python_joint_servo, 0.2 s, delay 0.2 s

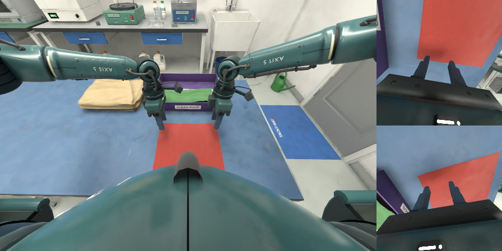R joints 111 26 -126 97 -62 64 -34, 437 -111 75, -15 6 -99, -99 0 15, 46. L joints 100 31 -110 98 -73 74 -28, 433 104 75, -15 -8 -99, -99 0 15, 47. Torso joints 346. Base. Head 0 52. Camera 105 0 467, 62 0 -78, 0 -100 0
right.servo_j([1.937, 0.455, -2.197, 1.697, -1.086, 1.122, -0.588])
right.gripper.move(0.046)
left.servo_j([1.741, 0.542, -1.922, 1.709, -1.279, 1.292, -0.491])
left.gripper.move(0.047)
torso.move(0.346)
base.move(0.000, 0.000, 0.000)
head.move(-0.001, 0.900)

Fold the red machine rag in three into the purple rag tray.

right.servo_j([2.016, 0.552, -2.214, 2.070, -1.297, 1.007, -0.275])
right.gripper.move(0.053)
left.servo_j([1.819, 0.634, -1.986, 2.081, -1.435, 1.181, -0.205])
left.gripper.move(0.053)
head.move(-0.004, 0.899)
